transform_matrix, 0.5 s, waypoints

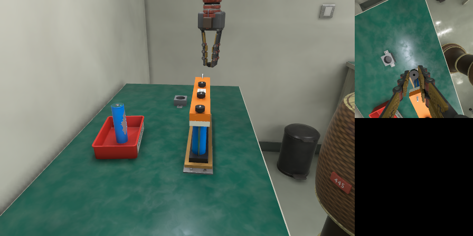R 391 -520 217, -1 0 -100, -77 63 1, 23. Base. Camera 725 379 444, -19 -87 -45, -98 22 -1
matrix: -0.635 -0.773 -0.010 0.391 -0.773 0.635 -0.001 -0.520 0.008 0.007 -1.000 0.217; gripper: 0.023
base: 0.000 0.000 0.000

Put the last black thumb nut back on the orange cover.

matrix: 0.324 -0.946 -0.010 0.440 -0.946 -0.324 0.002 -0.451 -0.005 0.008 -1.000 0.243; gripper: 0.014
